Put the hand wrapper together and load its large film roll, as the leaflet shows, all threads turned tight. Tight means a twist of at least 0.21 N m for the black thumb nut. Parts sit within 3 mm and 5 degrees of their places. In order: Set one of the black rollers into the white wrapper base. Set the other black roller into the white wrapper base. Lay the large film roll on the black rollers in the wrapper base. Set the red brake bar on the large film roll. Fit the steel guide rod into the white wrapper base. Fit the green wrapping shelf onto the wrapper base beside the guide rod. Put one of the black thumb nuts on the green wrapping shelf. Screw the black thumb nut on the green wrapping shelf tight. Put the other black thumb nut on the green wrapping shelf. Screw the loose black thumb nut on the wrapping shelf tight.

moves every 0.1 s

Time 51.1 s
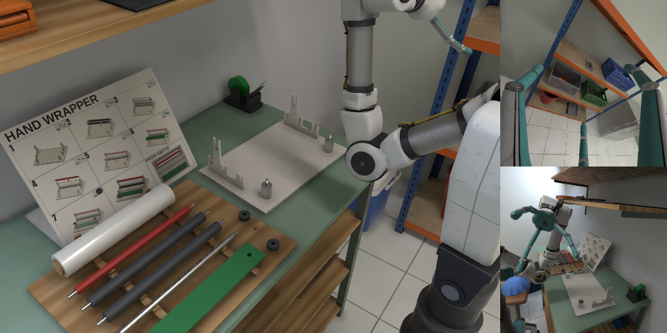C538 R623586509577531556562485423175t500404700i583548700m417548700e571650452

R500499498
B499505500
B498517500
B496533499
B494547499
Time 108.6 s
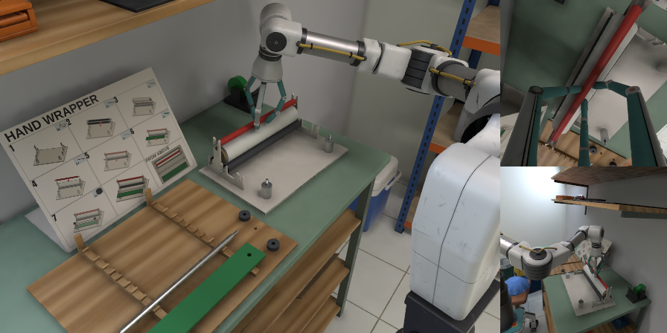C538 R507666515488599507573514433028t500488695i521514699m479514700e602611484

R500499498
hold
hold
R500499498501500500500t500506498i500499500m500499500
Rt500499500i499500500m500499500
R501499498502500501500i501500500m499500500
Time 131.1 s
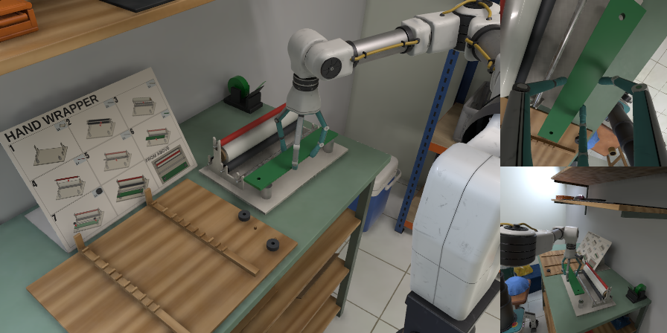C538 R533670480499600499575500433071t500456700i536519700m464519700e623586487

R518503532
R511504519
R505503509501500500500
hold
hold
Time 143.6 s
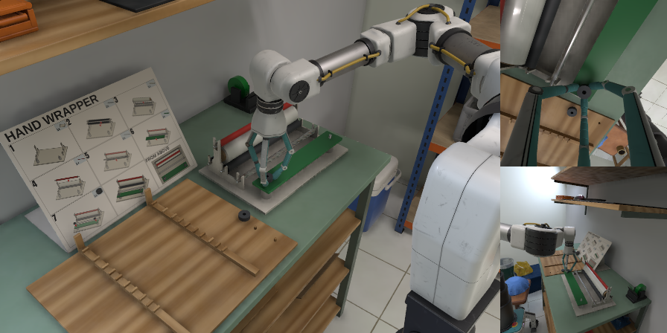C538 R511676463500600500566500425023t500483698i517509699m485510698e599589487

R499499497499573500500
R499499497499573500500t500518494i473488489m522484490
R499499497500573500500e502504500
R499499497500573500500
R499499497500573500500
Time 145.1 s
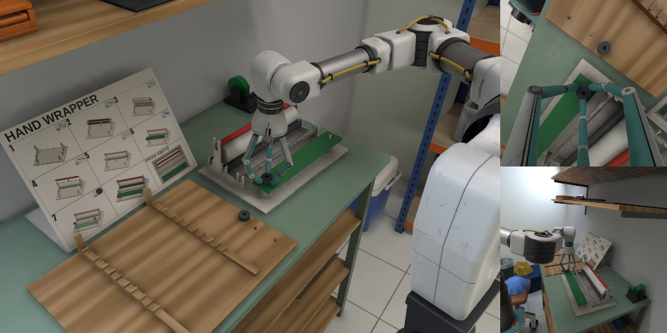C538 R511676463500600500425500566023t500482699i515509699m483508699e600595486

R499499498499573500500
R499499498500573500500
R499499498500573500500e502507499
R499499498500573500500i476486489m526487489
R499499498500573500500e504504500
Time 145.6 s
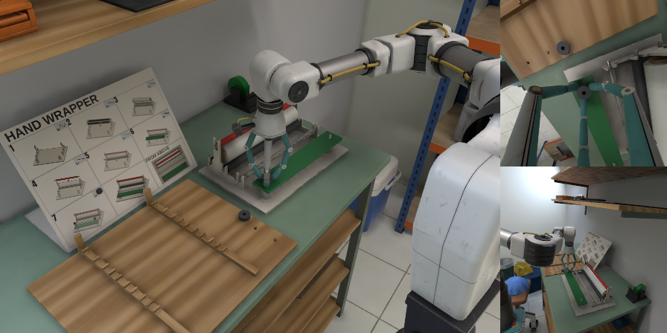C538 R511676463500600500515500599023t500483698i515510699m484510699e600598486

R499499498500569500500
R499499498500550500500
R499499498500529500500
Ri474485489m525484489
hold
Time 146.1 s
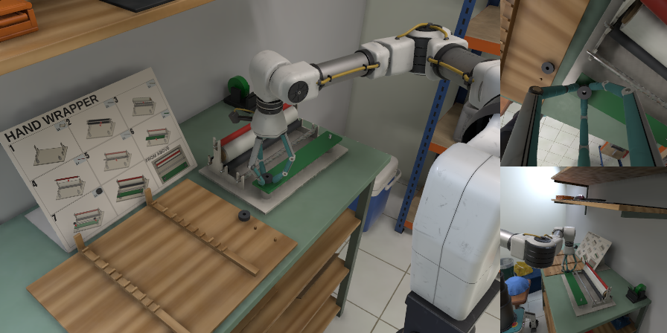C538 R511676463500600500564500577023t500484698i516510699m484510699e600600486

hold
hold
hold
R500499499500495501500t500509497i487492495m513492495
R501499499500487501500t500501500i500500501m500500501
R501499499500469500500t500499500i501500500m499501500
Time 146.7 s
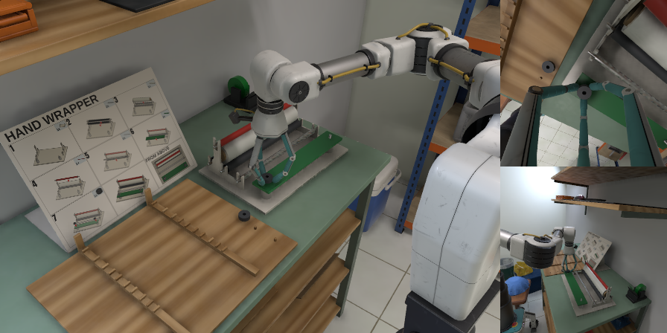C538 R511676463499600500559501581026t500483699i517511700m482510699e600600486

R501499499500451500500t500498500i502500500m499501500e503494501
R501499499501437500500i502500499m499501499
R500499499501431500500t500498500i502500500m498502500
R501499499501428500500t500494500i504502500m496503500
R500499499501427500500t500494500i504502500e501493501
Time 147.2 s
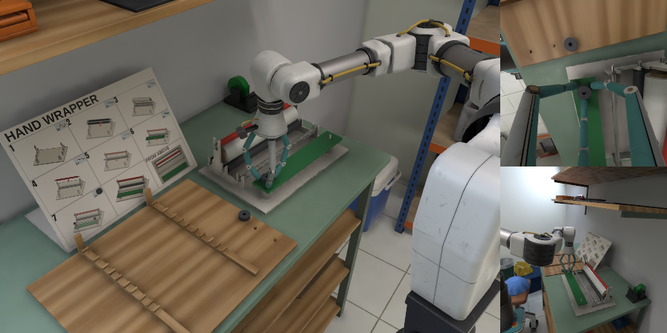C538 R512676463499600500476500597035t500477699i521512699m479513699e600598486

R500499499500427500500m498501500
R500498499500427500500m499500500
R500499499500428500500t500499501
R500499499501428500500e501493501
R500499499501427500500
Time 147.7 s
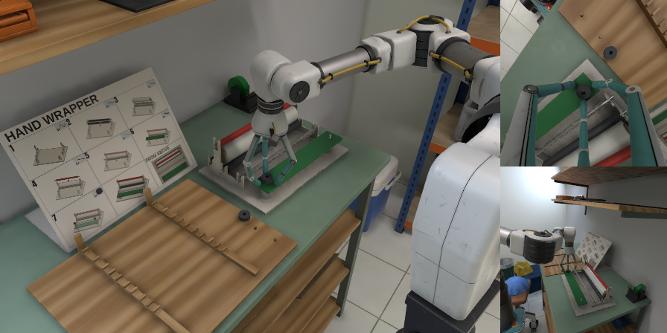C538 R512676463499600500405499532040t500474700i523513699m477514699e600595486

R500498499501427500500
R500499498500427500500
R500499498500427500500e502493501
R500499499501427500500
R500499499501427500500
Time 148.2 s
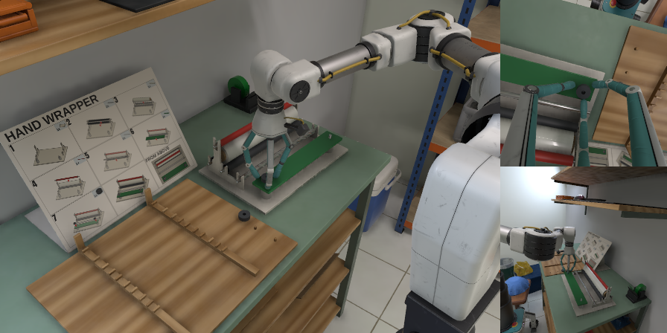C538 R512676463499600500422499437040t500474700i523513699m477514699e600592487

R500499498501427500500
R500499498501428500500e499495500
R500499499501428500500
R500499499501427500500
R500499499500427500500
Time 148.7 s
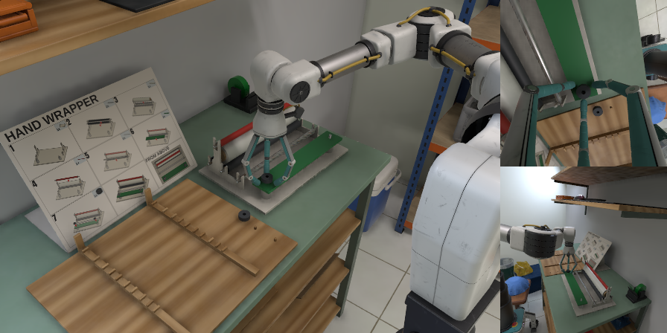C538 R512676463499600500511500401040t500474700i523513699m477514699e600591487

R500499499500427500500e500495500
R500498498500427500500
R500498498501427500500
R500499498501427500500e502495501
R500499499501427500500
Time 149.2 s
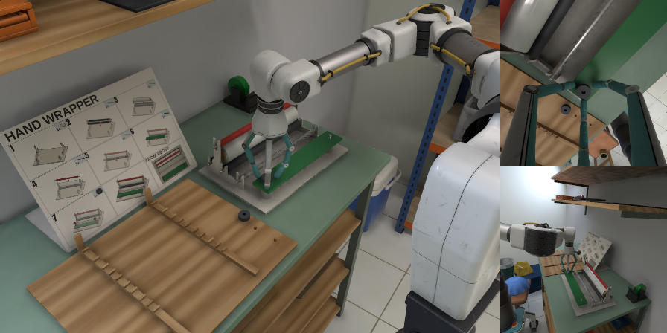C538 R512676463500600500590500456040t500474700i523513699m477514699e599589487

R500499499500428500500
R499498499500431500500e500496500
R500499498500450500500
R500499498500471501500
hold
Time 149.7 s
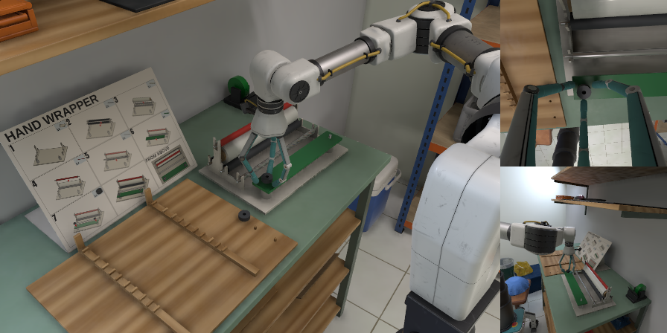C538 R511676463499600500596501527040t500474700i523513699m477514699e599587487

hold
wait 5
R500499500
hold
hold
hold
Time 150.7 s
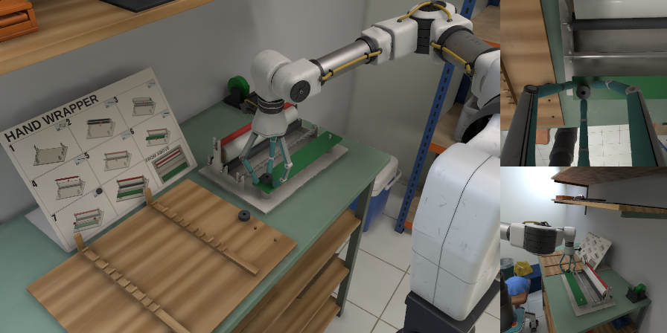C538 R512676463499600499596501529040t500474700i523513699m477514699e599587487

hold
Rt500505500i496498501m503498501
R500498498501501500500
R500498498501502500500t500505500i496498500m504498500
R500499498500503500500t500504500i496497500m505497500
R500499499500505500500t500505499i494496498m506496498
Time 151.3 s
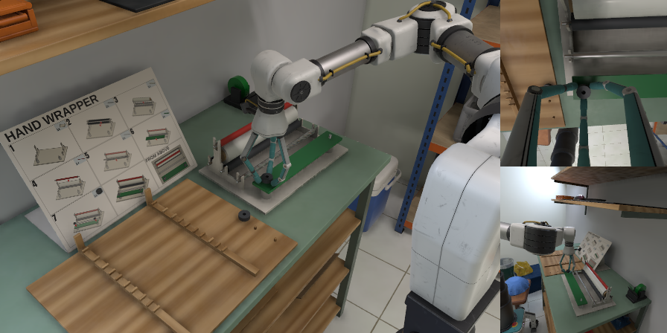C538 R512676463499600500596501527028t500480700i518510700m482511700e599587487

R500499499500510500500t500511496i486492495m513492495
R500499499500528500500t500515495i481489493m518489493
R500499499500548499500t500513496i483491494m516490494e500501500
R500498499500562499500t500515495i480490492m518488492
R500498499500569500500
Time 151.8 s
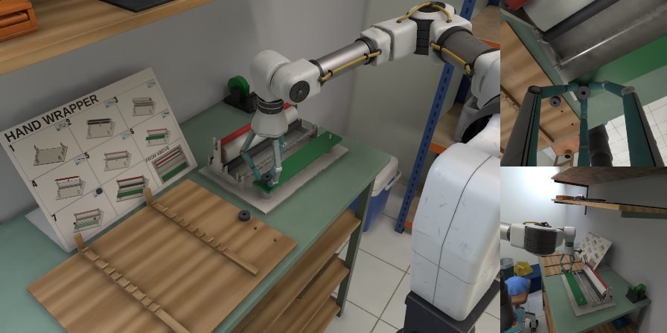C538 R512676463500600500597500475024t500482699i516508699m484510699e599588487

R500499498500572500500i480491492
R500498498500573500500t500515495i478491492m520487492e502505500
R500498498499573500500
R500498498499573500500e502502500
R500499499500573500500t500516495i478489491m520486492
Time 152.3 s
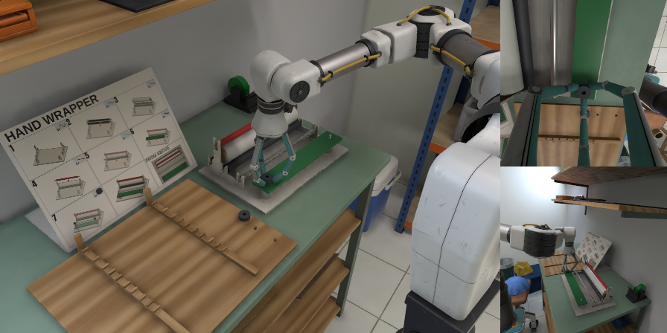C538 R512676463499600500531500405024t500482698i516509699m484510699e600590487

R500499499500573500500
R500498498500573500500
R500498499500573500500e502504500
R500498499500573500500
R500499499500572500500
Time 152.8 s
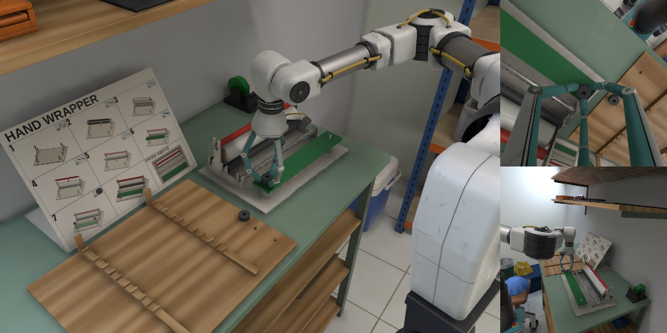C538 R512676463500600500437500423024t500482699i516509699m484510699e600592487

R500499499499572500500
R500499499499573500500e502505500
R500498499500573500500
R499498499500573500500
R499498499500573500500t500515495i478490491m518486492
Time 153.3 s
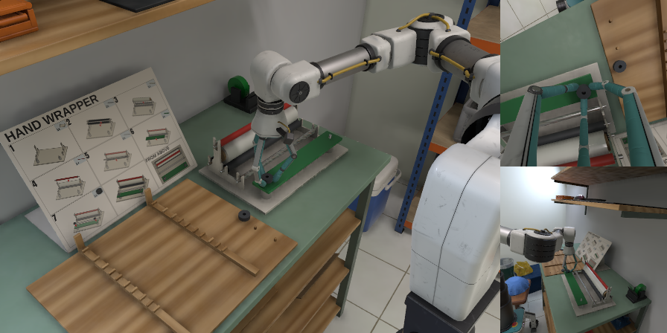C538 R512676463500600500401500511024t500482699i516509699m484510699e600594487

R500499499500573500500e503505500
R500499499500573500500
R500498499500573500500
R500499499500573500500e504505500
R500499499500573500500
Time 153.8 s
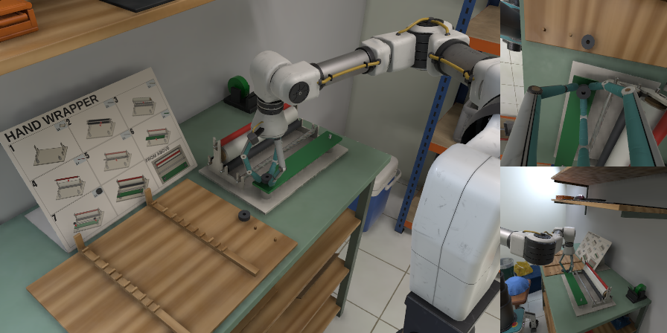C538 R512676463500600500456500590024t500482699i516509699m484509699e600597486

R500499499500573500500t500516495i477490492m520487492
R500499499500573500500
R500498499500573500500e504505500
R500499499500569500500i478490491
R500499499500551500500
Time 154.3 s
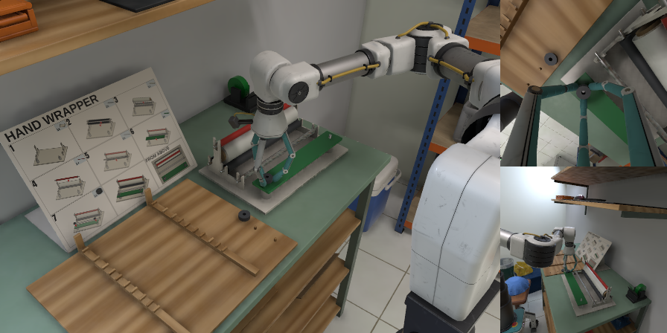C538 R511677463500600500551500586024t500482699i516509699m484509699e600599486

hold
hold
hold
hold
hold
R501498499500496500500t500508498i489495497m510493497
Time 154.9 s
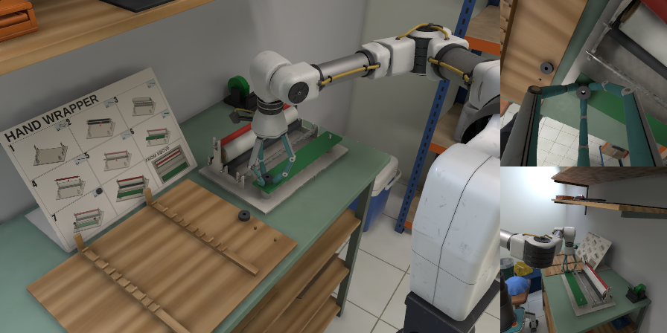C538 R511677463500600500564500577024t500482699i515509699m484509699e600600486

R501497499500488500500t500501500i500500501m500500501
R501497498500469500500t500499500i501500500m499501500
R501498498500451500500t500499499i501501499m499501499e502494501
R501498498500437500500t500499499i501501499m499501499
R500498499501431500500t500498500i502501500m498501500
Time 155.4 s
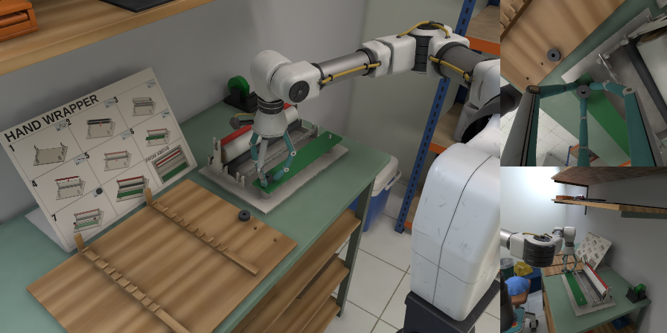C538 R512676463500600500525500597029t500479698i518511699m482510699e601598486

R500499499501428500500t500495500i505502500m496502500
R500499499501428500500t500496501m496502501e501493501
R500499498500427500500t500497501
R500498498500427500500
R500499498500427500500m499501500e501493501
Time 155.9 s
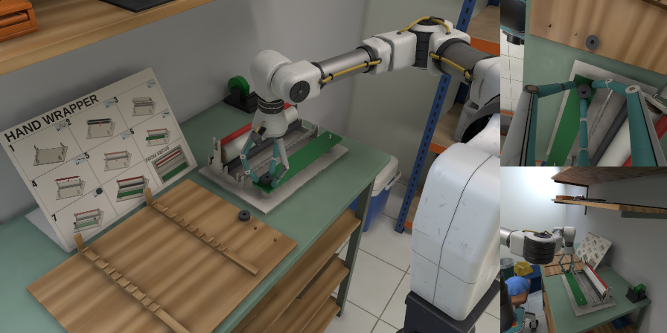C538 R512676463499600500432500573039t500474700i523513699m478513700e600596486

R500499499500427500500
R500499499500428500500
R500499499501428500500
R500499498501427500500e502493501
R500499498501427500500
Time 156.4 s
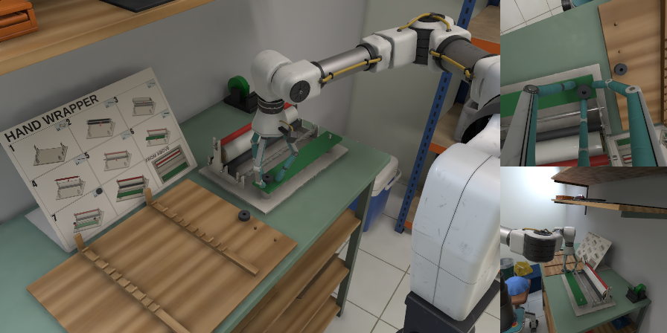C538 R512676463499600500402499483040t500474700i523513699m477513700e600594487

R500498498500427500500
R500499499500427500500
R500499499501427500500e502494501
R500499499501427500500
R500499498501427500500
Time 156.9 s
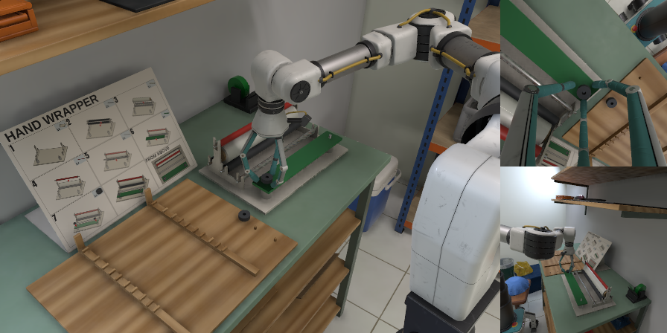C538 R512676463499600500462500407040t500474700i523513699m477513700e600591487

R499498498500428500500
R500499499500428500500e500495500
R500499499501427500500
R500499499501427500500
R500499498501427500500e500496500
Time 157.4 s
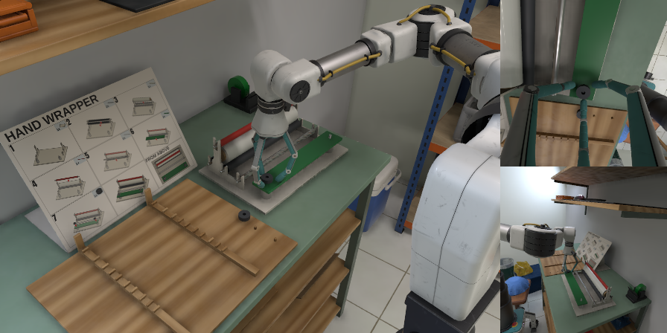C538 R512676463500600500558500418040t500474700i523513699m477513700e600589487

R500499498500427500500
R500499499500427500500
R500499499500427501500e501496500
R500498499500431501500
R500498499501450501500
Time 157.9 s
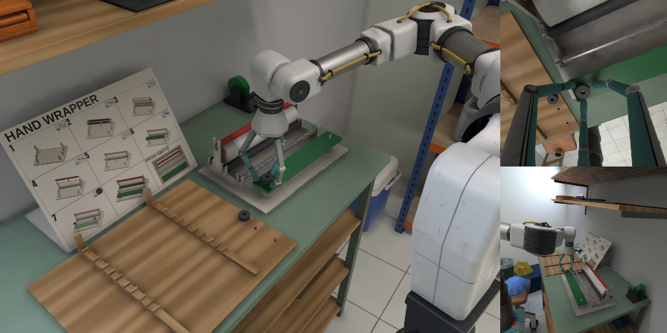C538 R512676463499600500600501504040t500474700i523513699m477513700e599588487

R500499498501471500500
hold
hold
hold
hold
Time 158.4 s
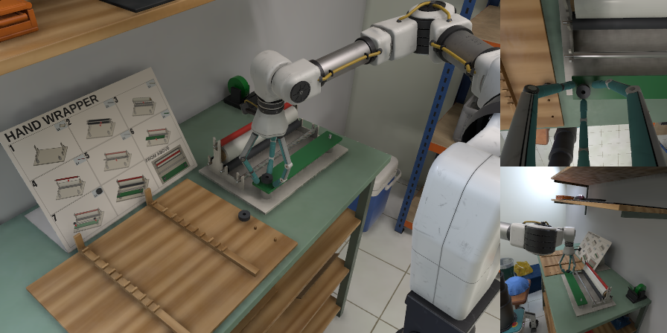C538 R512676463499600500596500529040t500474700i523513699m477513700e599587487

hold
R500498499500501500500t500505500i497498501m504497500
hold
R500499499500502500500t500505500i496498500m504498500
R500499499500503500500t500504500i495498500m504498500
R500499498500505500500t500505498i493496498m506497498
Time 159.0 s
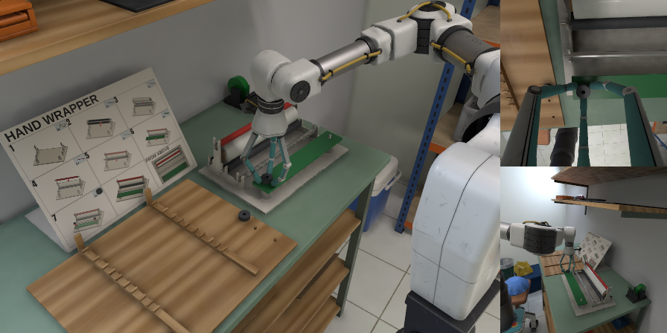C538 R512676463499600500596501527028t500480700i517510700m482510699e599587487

R500499498500511500500t500511496i487492495m513493495
R500499498500528500500t500516494i481489492m520489492
R500499499500548500500t500516495i480489492m519488493e501502500
R501498499500562500500t500516495i479490492m518487493
R501498499500569500500
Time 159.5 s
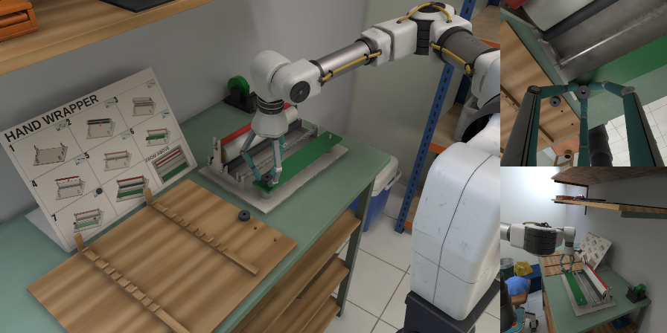C538 R512676463499600500597500475024t500482698i516508699m485510698e599588487

R500498499500572500500e502504500
R500498499500573500500
R500498499499573500500
R500499499499573500500e502504500
R500499499500573500500
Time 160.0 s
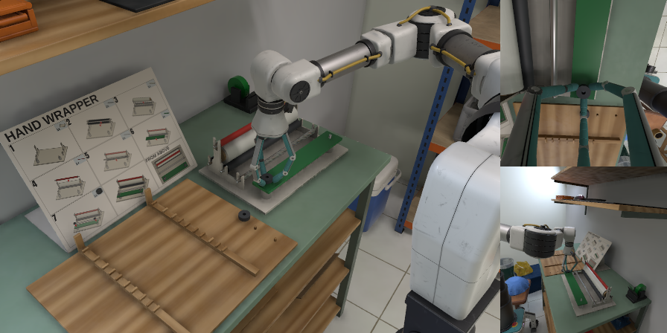C538 R512676463499600499531500405023t500482698i515509699m484510699e600590487

R500498499500573500500
R500498498500573500500i480488492m519486492e501504500
R500498499500573500500
R500499499500573500500
R500499499499572500500e502505500
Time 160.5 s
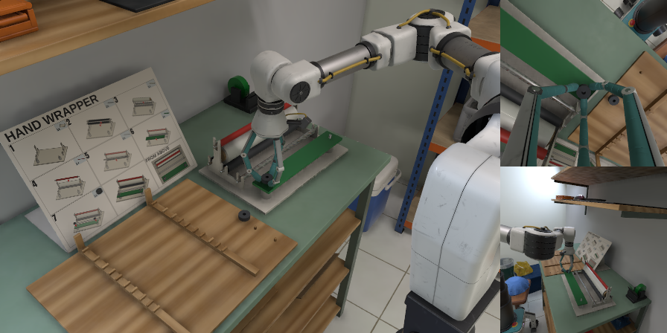C538 R512676463499600500437500423023t500482698i516509699m484510699e600592487

R500499499499573500500
R501498499499573500500
R501498499500573500500
R501498499500573500500e503504500
R500499499500573500500
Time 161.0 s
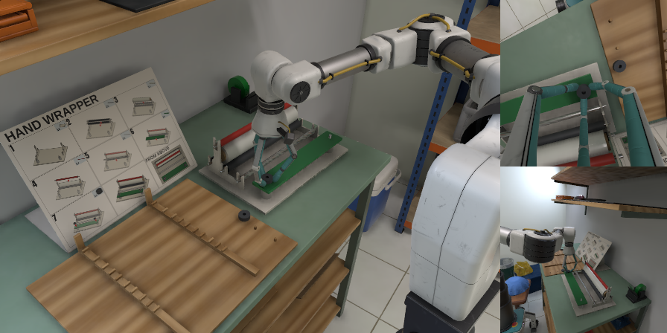C538 R512676463499600500401499512023t500482698i516509699m485510699e601594487

R500499499499573500500
R500499499499573500500
R501499499499573500500i479490491e503504500
R501499499500573499500
R501499499500573499500
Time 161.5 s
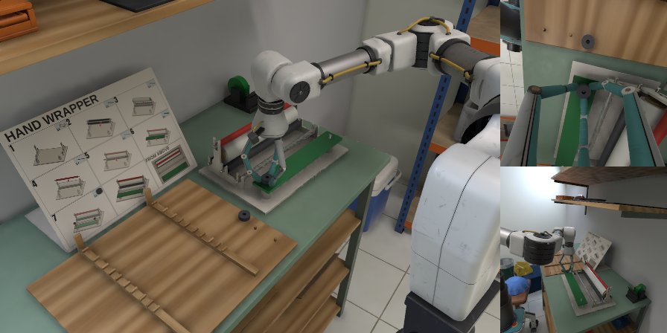C538 R512676463499600500457500590023t500482698i516509699m485509699e601596486

R500499499500573500500
R501499499500573500500e502508499
R501498499500572500500
R501499499500569500500
R500499499500550500500e502503500
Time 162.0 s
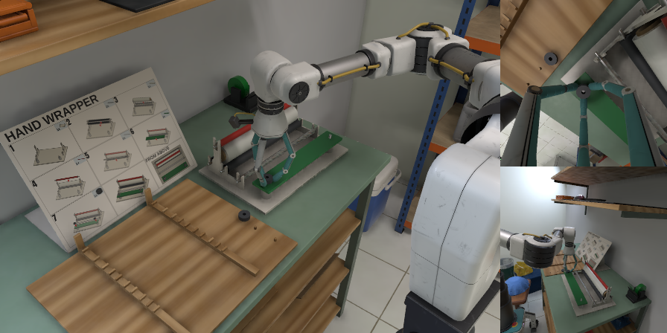C538 R512677463500600500551500586023t500481698i516509698m485509699e601599486

R501498498500529500500
hold
hold
hold
hold
hold
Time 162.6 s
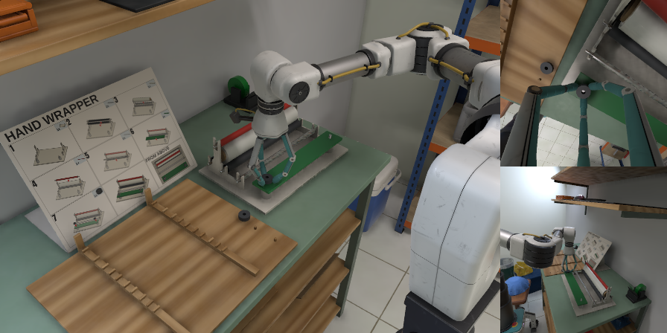C538 R512676463500600500565500576023t500481698i516509698m485509699e601599486

R500499499500495500500t500508498i489495497m509493497
R500499499500487500500t500499500i500500501m500500501
R500499498500469500500i501500500m499501500
R500499498500451500500t500499500i501501500m499501500
R500499498501437500500t500499499i502501499m499501499e501494501
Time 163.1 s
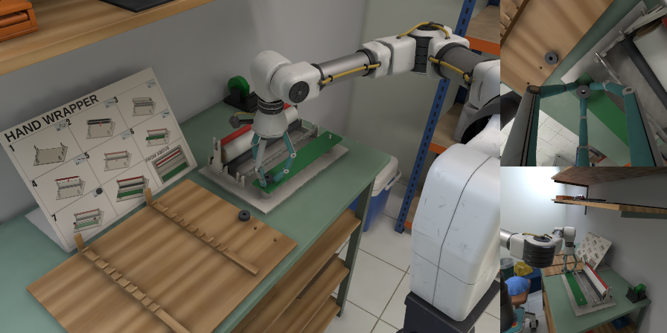C538 R512676463500600500534500594028t500479699i517511699m482510699e601599486

R500499498501430500500t500498500m498502500
R500499498501428500500t500496500i504501500m497502500
R500499499500428500500m496502500
R500498499500428500500t500498500e502493501
R500498499500427500500i502501500m498501500
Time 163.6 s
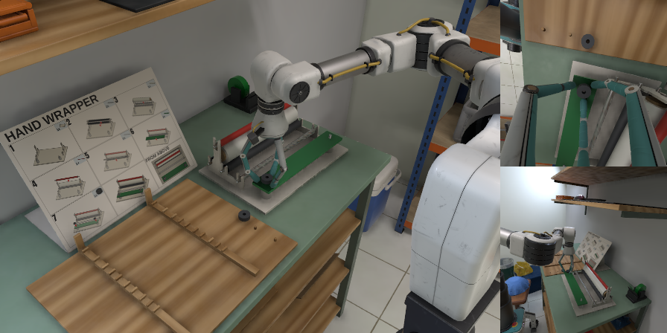C538 R512676463499600500440500580037t500475699i521512699m478512699e601597486

R500499498500427500500t500499500
R500499498501427500500t500499501e501493501
R500499499501427500500m499501501
R500498499501427500500i500501501
R500499498500427500500
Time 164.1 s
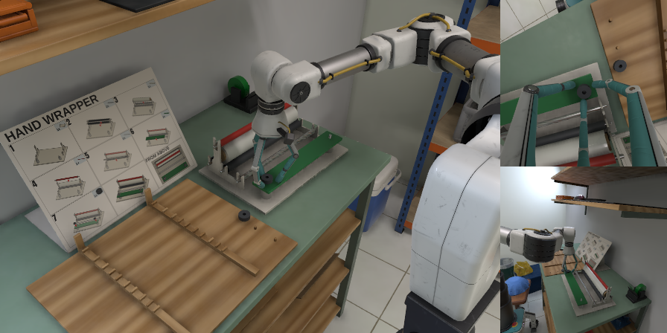C538 R512676463499600500400499492040t500474700i523513700m477513700e600594487

R500499499500427500500e502493501
R500499499500428500500
R500499499501428500500
R500499498501427500500
R500499498501427500500e499494500
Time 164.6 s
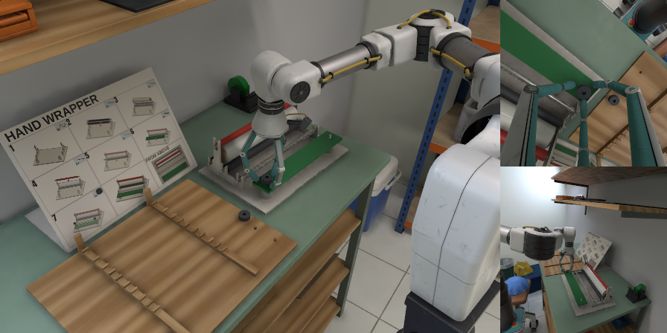C538 R512676463499600500453500412040t500474700i523513700m477513700e600592487

R500498498501427500500
R500498499501427500500
R500499499500427500500
R500499499500427500500e500496500
R500499499500427500500
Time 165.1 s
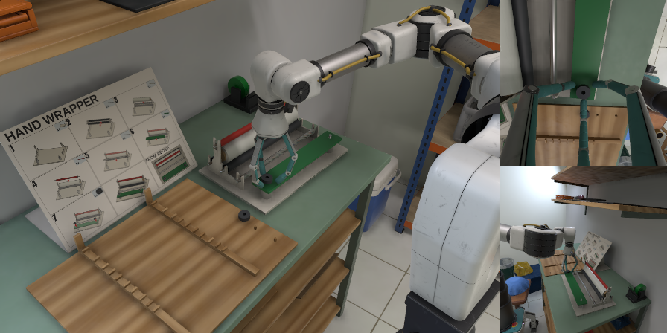C538 R512676463500600500549500413040t500474700i523513700m477513700e600590487

R500499498501428500500
R500499498501428501500e500495500
R500499498501427501500
R500499499500427500500
R500499499501431500500
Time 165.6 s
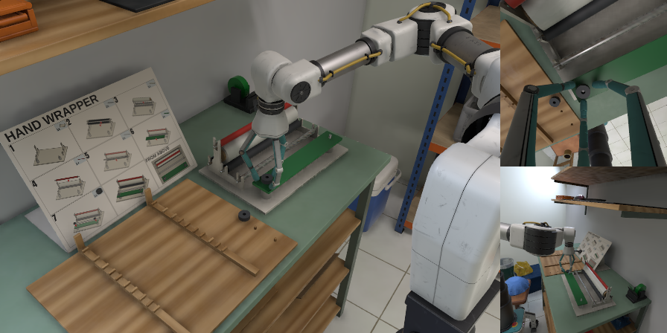C538 R512676463499600500600501495040t500474700i523513700m477513700e599588487

R500499499500450500500
R500499499500471500500
hold
hold
hold
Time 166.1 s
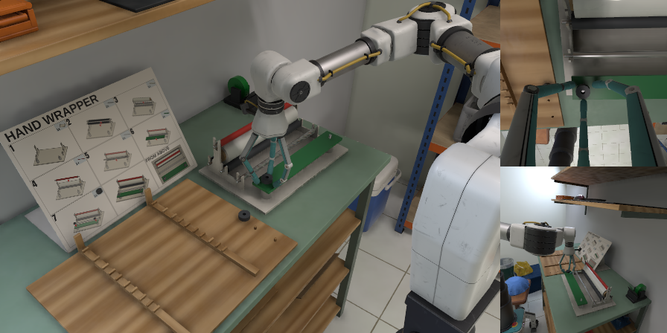C538 R512676463500600500596501529040t500474700i523513700m477513700e599588487

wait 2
Rt500505500i495497500m505497500
R500499498500501500500e500498500
R500499498500502500500t500505500i495497500m505497500e500498500
R500498498500503500500t500502499i497498499m503499499e500497500
R500499498500505500500t500508498i491494497m509495497
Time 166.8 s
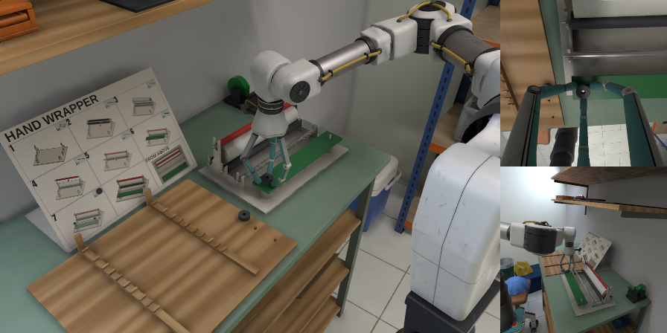C538 R512676463500600499596501527028t500479700i517510700m482510700e599587487

R500499498500511500500t500514496i483490494m516491494
R500498499500528500500t500516495i481489493m518489493
R500498499500547500500i481490492
R500498499500561500500
R500498499500568500500t500513496i482491493m516489494e502504500
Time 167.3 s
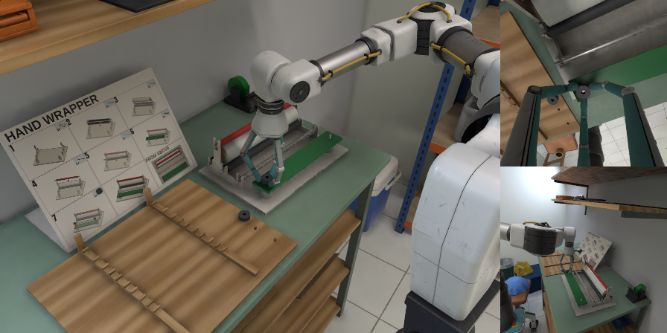C538 R512677463499600499599500485024t500481699i516509699m485510699e599588487

R500498499500570500500
R500498499500571500500
R500498499500571500500e502504500
R500499499500571500500
R500499499500572499500t500510497i487491495m514491495
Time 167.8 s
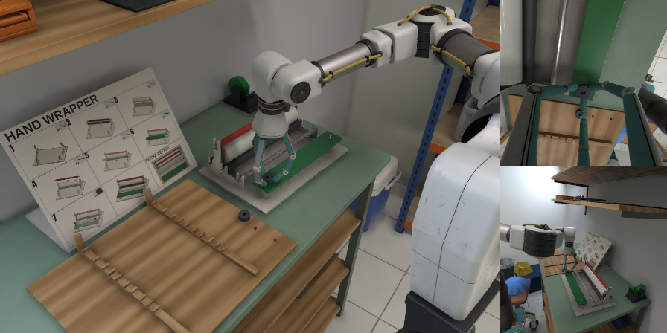C538 R512677463499600500544500410024t500481699i515510699m484510699e600590487

R500498499500572500500e501504500
R500498499499572500500t500509497i488492495m513492495
R500498499500571500500t500511496i485491494m515490494
R501499499499571500500t500513496i482490493m517488493e503504500
R501499499500571499500t500514496i481489493
